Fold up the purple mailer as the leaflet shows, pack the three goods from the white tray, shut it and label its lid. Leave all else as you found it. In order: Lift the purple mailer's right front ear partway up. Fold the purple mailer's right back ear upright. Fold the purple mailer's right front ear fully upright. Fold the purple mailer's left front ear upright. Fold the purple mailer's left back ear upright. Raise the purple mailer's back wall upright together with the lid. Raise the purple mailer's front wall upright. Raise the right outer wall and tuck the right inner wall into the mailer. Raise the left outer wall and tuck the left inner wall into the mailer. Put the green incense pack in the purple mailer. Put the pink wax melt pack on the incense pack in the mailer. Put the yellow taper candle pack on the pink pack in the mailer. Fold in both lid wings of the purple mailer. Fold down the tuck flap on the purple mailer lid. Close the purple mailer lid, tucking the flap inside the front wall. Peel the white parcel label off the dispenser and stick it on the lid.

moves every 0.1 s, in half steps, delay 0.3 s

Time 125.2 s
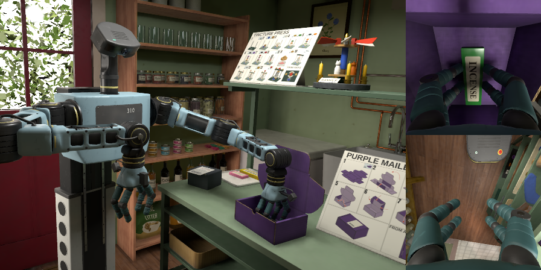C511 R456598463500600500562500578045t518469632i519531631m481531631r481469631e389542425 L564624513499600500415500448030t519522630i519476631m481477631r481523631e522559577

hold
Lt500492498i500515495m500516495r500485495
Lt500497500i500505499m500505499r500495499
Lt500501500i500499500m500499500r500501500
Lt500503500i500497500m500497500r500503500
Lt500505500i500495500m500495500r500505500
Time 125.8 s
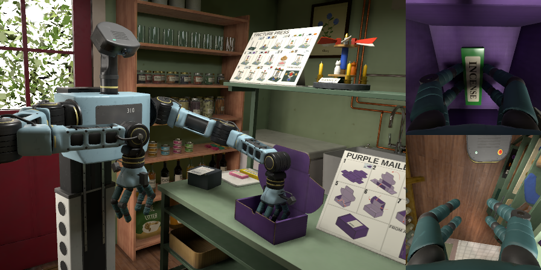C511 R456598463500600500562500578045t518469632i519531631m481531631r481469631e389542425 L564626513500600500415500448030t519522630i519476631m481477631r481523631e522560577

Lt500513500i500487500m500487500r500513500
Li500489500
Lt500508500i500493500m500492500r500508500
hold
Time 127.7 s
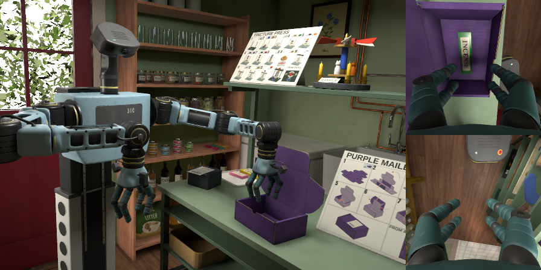C511 R456598463500600500562500578045t518469632i519531631m481531631r481469631e389542425 L554601518501600500415501447056t519536631i519464631m481464631r481536631e524552589

L419486663502494504500
L431490665503494508500
L445494670505494512500
L462500674502494515500e374434608
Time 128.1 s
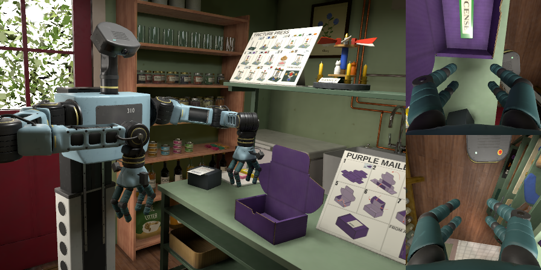C511 R456598463500600500562500578045t518469632i519531631m481531631r481469631e389542425 L539597543501600499417501444056t519536631i519464631m481464631r481536631e517549617

L481506677501494514500e367444591
L500510677500494503500e361446575
L514516676499494492500e365454555
L528518675502494489500e386464536
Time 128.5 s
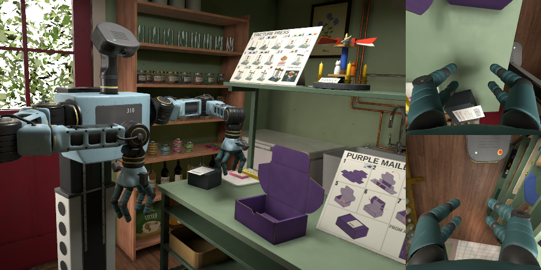C511 R456598463500600500562500578045t518469632i519531631m481531631r481469631e389542425 L530596571497600500419498442056t519536631i519464631m481464631r481536631e499538640

L536520675502494491500e415478521
L543522673e444488512
L545524674503494497500e468498506
L546524673
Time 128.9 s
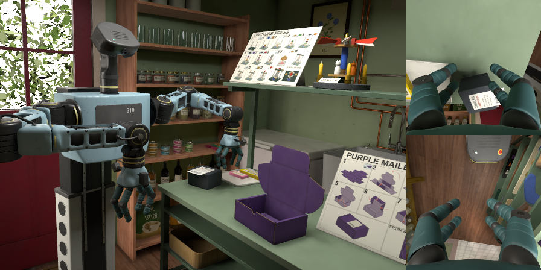C511 R456598463500600500562500578045t518469632i519531631m481531631r481469631e389542425 L531598601498600499421498439056t519536631i519464631m481464631r481536631e476530651

L545526674503494497500
L543536667
L538552655503494500500
L527568609
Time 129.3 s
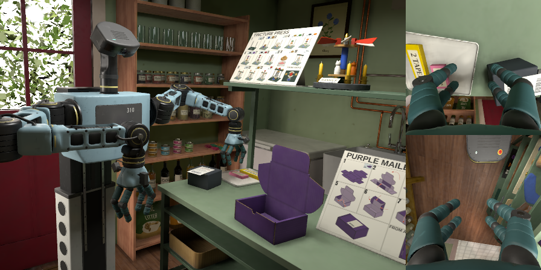C511 R456598463500600500562500578045t518469632i519531631m481531631r481469631e389542425 L538602626499600499422499437056t519536631i519464631m481464631r481536631e469529653

L514574560
L504554522
hold
hold
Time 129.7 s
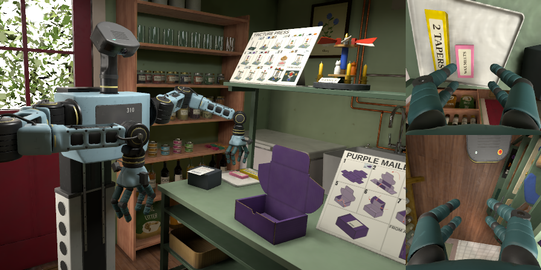C511 R456598463500600500562500578045t518469632i519531631m481531631r481469631e389542425 L546609653499600498424498435056t519536631i519464631m481464631r481536631e474532652

L497500500
L497500500501500498500
hold
hold
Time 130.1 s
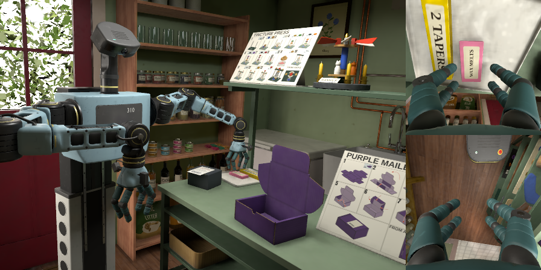C511 R456598463500600500562500578045t518469632i519531631m481531631r481469631e389542425 L547617658499600499425499434056t519536631i519464631m481464631r481536631e476534652

hold
hold
hold
L497498497
hold
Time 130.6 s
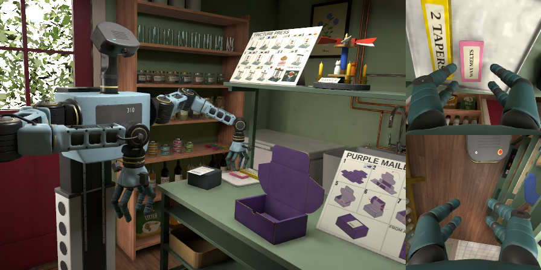C511 R456598463500600500562500578045t518469632i519531631m481531631r481469631e389542425 L547618658500600500425500434056t519536631i519464631m481464631r481536631e476534652

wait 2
L499510502
L499524502500502500500
L499534502
L497538500
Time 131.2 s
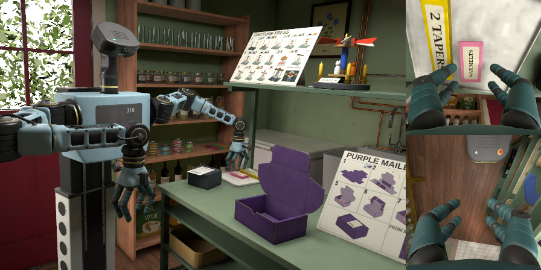C511 R456598463500600500562500578045t518469632i519531631m481531631r481469631e389542425 L547618657500600500425500434056t519536631i519464631m481464631r481536631e476533652

L497530500
L497522500
L497512500
hold
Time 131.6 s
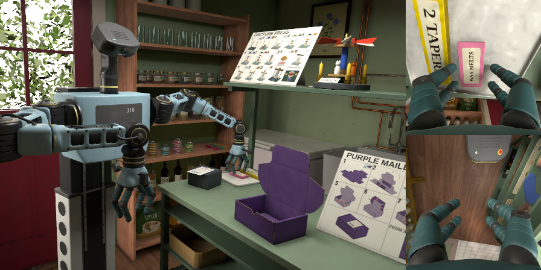C511 R456598463500600500562500578045t518469632i519531631m481531631r481469631e389542425 L547623658500600500424500435056t519536631i519464631m481464631r481536631e478535651

hold
hold
Lt500495500i500505500m500505500r500495500
hold
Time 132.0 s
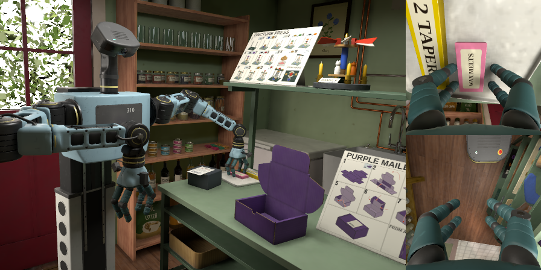C511 R456598463500600500562500578045t518469632i519531631m481531631r481469631e389542425 L547626658500600500424500435056t519536631i519464631m481464631r481536631e479535651

Lt500495500m500505500r500495500
Lt500495500i500505500m500505500r500495500
Lt500495500i500505500m500505500r500495500
Lt500495500i500505500m500505500r500495500
Lt500498500i500503500
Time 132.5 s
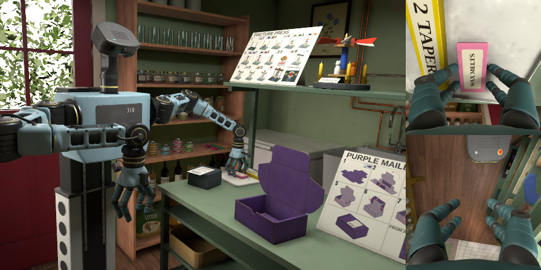C511 R456598463500600500562500578045t518469632i519531631m481531631r481469631e389542425 L547626658500600500424500435048t519532631i519467631m481467631r481532631e479535651

Lt500493499i500512498m500512498r500489498
Lt500488497i500520495m500520495r500481495
Lt500486496i500523493m500523493r500478493
hold
Li500521494
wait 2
L497486500
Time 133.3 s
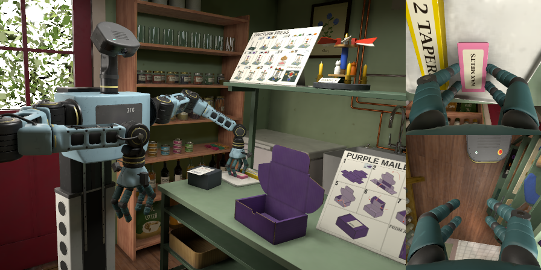C511 R456598463500600500562500578045t518469632i519531631m481531631r481469631e389542425 L547626658500600500424500435040t519528630i519471631m481472631r481528631e479535651

L497468497
L495426485e469484508
L492392464e460480510
L485396420500502500500
L477424377500504500500
L474456344500506500500
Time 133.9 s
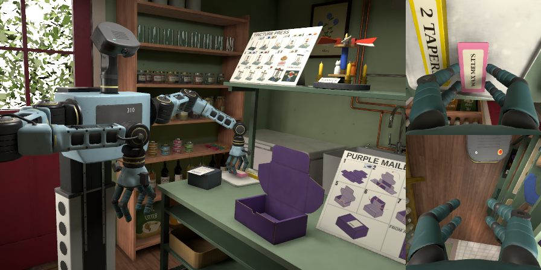C511 R456598463500600500562500578045t518469632i519531631m481531631r481469631e389542425 L547621657500600500424500435040t519528630i519471631m481472631r481528631e477534651

L471474332500506500500
L471482329499506502500
L470486328499506502500e540508490
L468486326497506500500e556520485
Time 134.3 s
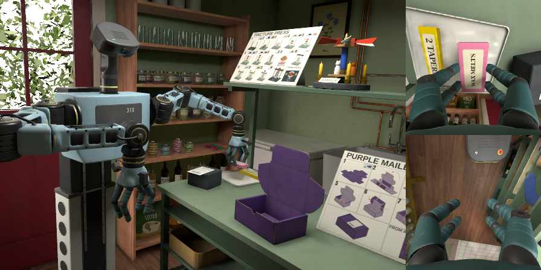C511 R456598463500600500562500578045t518469632i519531631m481531631r481469631e389542425 L544607640500600501423501436040t519528630i519471631m481472631r481528631e472530652

L469484325497506500500e567524481
L472484325497506500500e586530469
L474486326e602536453
L482486325499506502500
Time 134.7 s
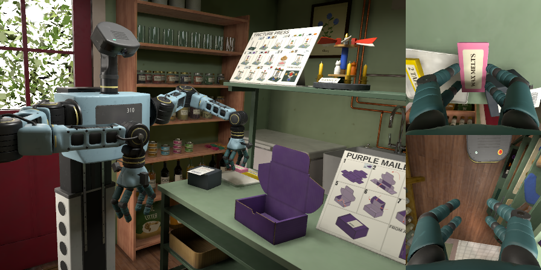C511 R456598463500600500562500578045t518469632i519531631m481531631r481469631e389542425 L540605611500600501421501439040t519528630i519471631m481472631r481528631e477531651

L491486325497506500500
L501486326497506500500
L508488327497506500500e615552380
L518488327
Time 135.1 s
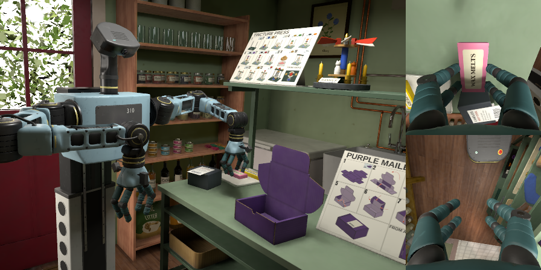C511 R456598463500600499562500578045t518469632i519531631m481531631r481469631e389543425 L536602586500600501419501441040t519528630i519471631m481472631r481528631e493536644

L526488329498506499500
L534490330498506499500
L541492334498506499500
L555500349498506499500
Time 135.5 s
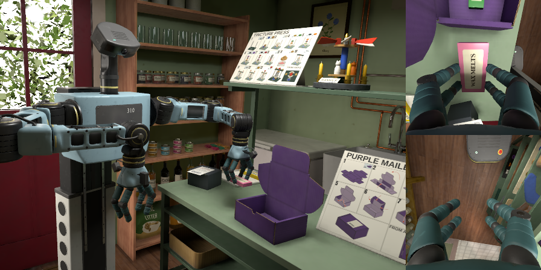C511 R456598463500600499562500578045t518469632i519531631m481531631r481469631e389542425 L537600557499600501417500444040t519528630i519471631m481472631r481528631e513546625

L571512373e520502358
L576524431498504496500e509502404
L571528485e503500457
L549522514
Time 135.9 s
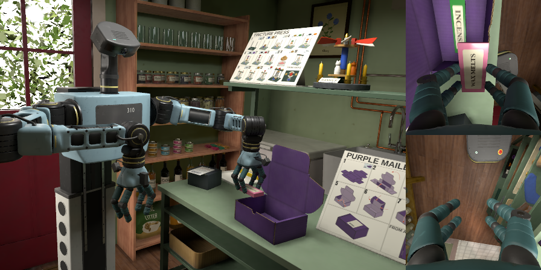C511 R456598463500600499562500578045t518469632i519531631m481531631r481469631e389542425 L545599525499600501415499447040t519528630i519471631m481472631r481528631e523551598

hold
hold
hold
hold
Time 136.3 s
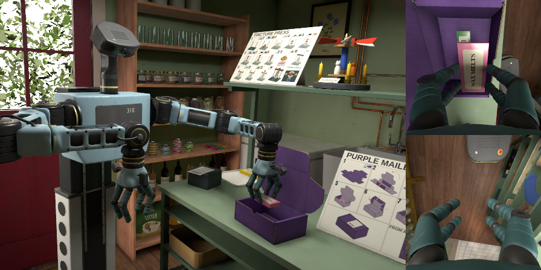C511 R456599463500600500562500578045t518469632i519531631m481531631r481469631e389542425 L555603516499600501415500448040t519528630i519471631m481472631r481528631e524551586

hold
hold
hold
L499498504
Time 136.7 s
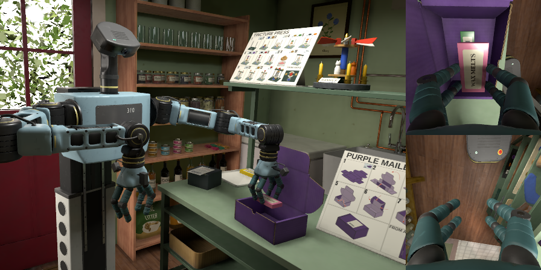C511 R456598463500600500562500578045t518469632i519531631m481531631r481469631e389542425 L557604517500600500415500448040t519528630i519471631m481472631r481528631e524551587

hold
hold
hold
L509510508
L519524514
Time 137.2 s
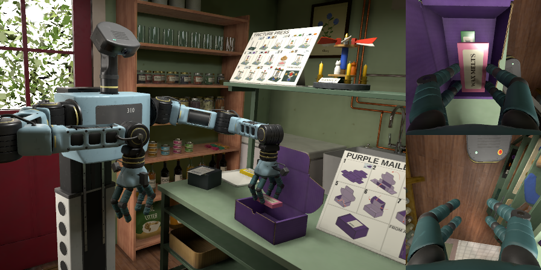C511 R456598463500600500562500578045t518469632i519531631m481531631r481469631e389542425 L558604518500600500415500448040t519528630i519471631m481472631r481528631e524551587

L519546514
L512564508499500502500
L502576504
L497578500
